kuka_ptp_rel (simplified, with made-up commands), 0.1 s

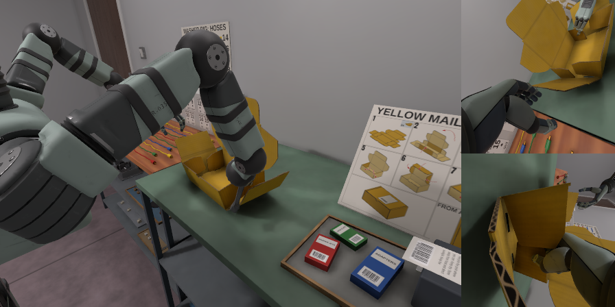R joints 121 -3 -5 107 -47 29 -105, 560 -81 898, 72 -3 -69, 8 100 5, 0, tips 13 45 100, 13 53 106, 6 38 53, -8 36 47. L joints 152 39 -8 107 -15 -16 -63, 521 302 997, 12 -11 -99, -80 58 -16, 51, tips 13 -8 104, 18 -71 105, 3 -71 105, -10 -72 102. Torso joints 726. Base. Camera 79 -575 1317, 58 70 -41, 75 -66 -6

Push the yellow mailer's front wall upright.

R: PTP_REL {A1 -0.09, A2 -0.04, A3 0.03, A4 -0.07, A5 0.06, A6 0.04, A7 0.03}
L: PTP_REL {A1 -2.14, A2 0.41, A3 0.84, A4 1.29, A5 0.45, A6 3.88, A7 0.28}
